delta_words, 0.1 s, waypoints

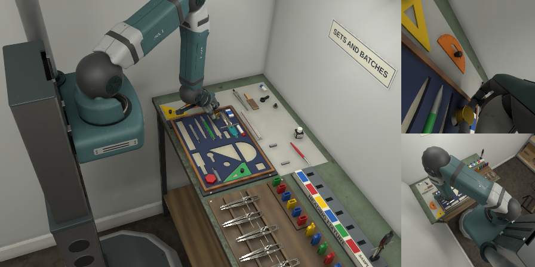R 97 1043 1178, 52 86 -5, 10 0 99, 12, tips 18 27 107, 18 65 108, 6 44 63. Base. Camera 1893, 2 70 72, 100 -3 0

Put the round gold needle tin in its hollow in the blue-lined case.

R down 6 ccw 1 tipright 1 close 12t500503499i501495498m500500500 B500500500
